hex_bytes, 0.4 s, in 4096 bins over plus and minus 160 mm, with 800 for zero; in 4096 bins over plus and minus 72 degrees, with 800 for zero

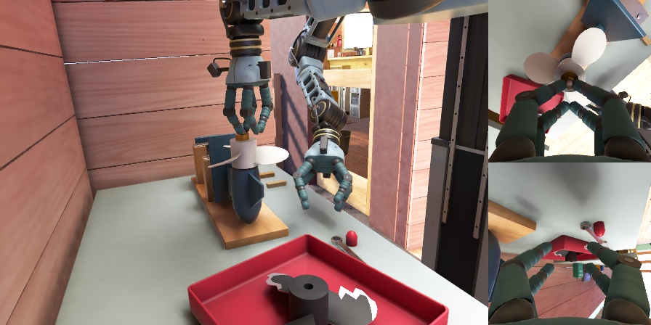R 139 278 630, -23 64 -73, 95 0 -30, 50, tips 19 -33 131, 19 33 131, -19 33 131, -19 -33 131. L 4 122 653, 0 100 0, 57 0 82, 6, tips 19 11 130, 19 -12 130, -19 -7 129, -19 7 129. Base. Camera 355, -2 29 96, 100 7 0

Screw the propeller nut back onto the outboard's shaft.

7FE8028028008008008CB80080080080080080080080080080080080085D7448027F97FAD52FFF800800800800800800800800800800800800800800800
